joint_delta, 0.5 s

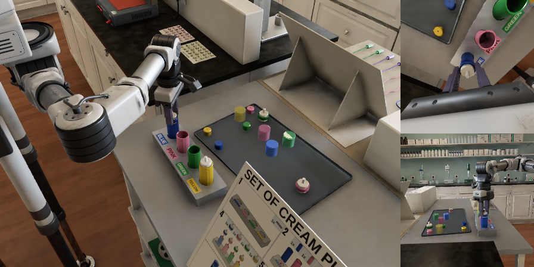R joints 90 99 -87 138 -82 86 -88, 542 -114 968, 0 0 -100, -70 -71 0, 35. Torso joints 677. Base. Camera 226 -892 1654, 34 66 -67, 87 -49 -3

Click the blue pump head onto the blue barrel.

R494492476499478491503490 B500500500
